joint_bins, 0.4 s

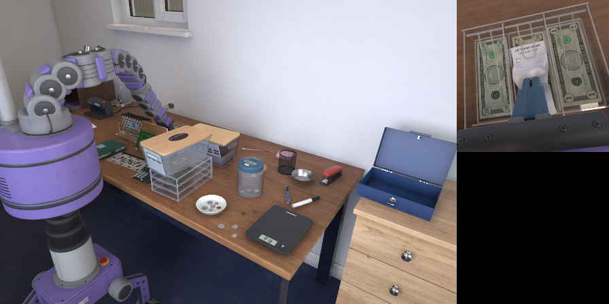R joints 20 29 -24 14 -75 5 -80, 749 109 46, 60 -1 -80, -2 -100 0, 2. Torso joints 171. Base. Camera -451 -1112 746, 74 51 -45, 57 -82 1

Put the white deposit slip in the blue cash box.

119 113 122 137 152 125 153 13 128 128 128 128
